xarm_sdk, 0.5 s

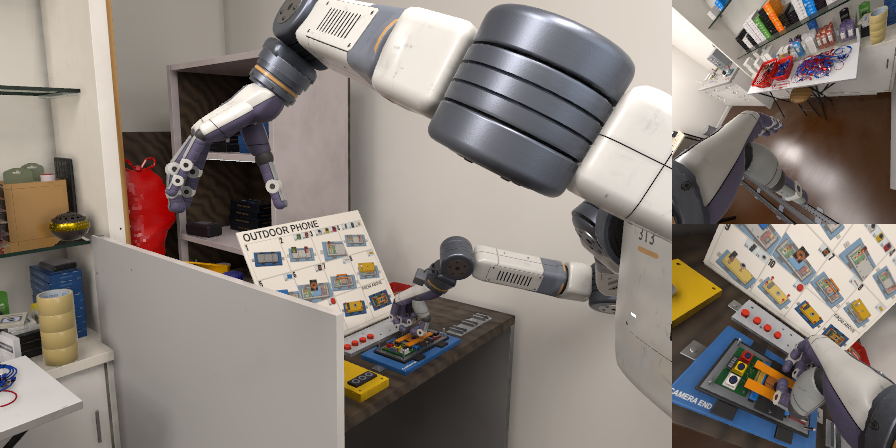R 322 -575 846, 2 2 -100, 70 -72 0, 2, tips 17 34 107, 19 60 108, 6 43 74, -10 40 66, -22 39 59. L 618 -93 1225, 0 0 -100, -100 0 0, 96, tips 15 12 123, 21 -106 124, 4 -106 125, -13 -107 122, -28 -104 102. Base. Camera 498 531 1311, -1 -98 -18, -100 1 -1
right.set_servo_cartesian([321.7, -575.3, 845.7, -179.7, -1.5, 44.1])
right.set_gripper_position(20)
right.move_thumb(17.4, 34.3, 106.6)
right.move_index(18.5, 59.8, 108.4)
right.move_middle(5.8, 43.2, 73.7)
right.move_ring(-10.1, 40.0, 65.6)
right.move_little(-21.6, 39.3, 59.1)
left.set_servo_cartesian([618.1, -93.2, 1225.0, 180.0, 0.0, -90.0])
left.set_gripper_position(850)
left.move_thumb(15.0, 12.0, 123.1)
left.move_index(21.1, -105.7, 124.2)
left.move_middle(4.0, -106.2, 125.3)
left.move_ring(-12.6, -106.9, 121.5)
left.move_little(-28.2, -104.4, 102.2)
base.move(0.0, 0.0, 0.0)

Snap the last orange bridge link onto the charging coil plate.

right.set_servo_cartesian([321.0, -575.4, 840.6, -179.8, 0.0, 46.3])
right.set_gripper_position(0)
right.move_thumb(17.4, 35.1, 105.7)
right.move_index(18.4, 53.1, 107.0)
right.move_middle(5.7, 43.3, 74.0)
right.move_ring(-10.2, 39.9, 65.2)
right.move_little(-21.1, 39.1, 59.3)
base.move(0.0, 0.1, 0.0)
